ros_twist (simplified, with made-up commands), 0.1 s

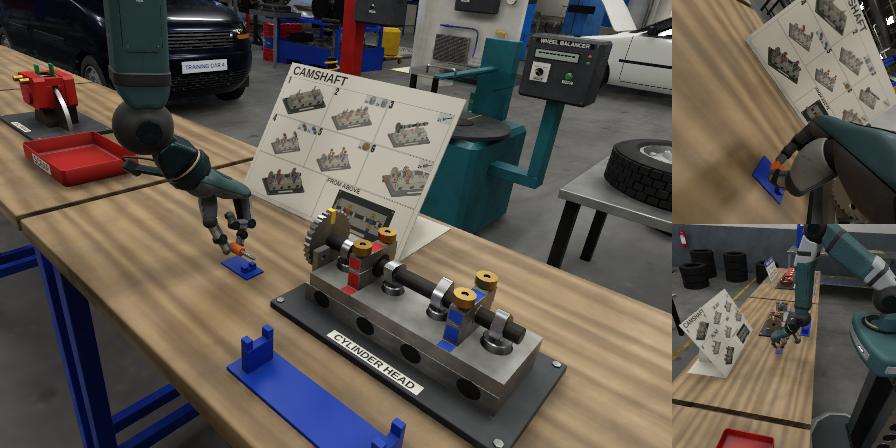R 447 -178 888, -3 -22 -97, 99 -15 0, 3, tips 15 34 124, 17 59 125, 6 44 69. Base. Camera -38 -678 1279, 76 48 -45, 56 -82 7

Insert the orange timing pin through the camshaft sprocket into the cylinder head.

twist: {linear: {x: -0.006, y: -0.006, z: 0.069}, angular: {x: 0.00, y: 0.00, z: 0.00}}
gripper: {position: 0.000}
thumb: {thumb_x: 0.000, thumb_y: 0.000, thumb_z: 0.000}
index: {index_x: 0.000, index_y: 0.000, index_z: 0.000}
middle: {middle_x: 0.000, middle_y: 0.000, middle_z: 0.000}
cmd_vel: {linear: {x: 0.000, y: 0.000}, angular: {z: 0.00}}
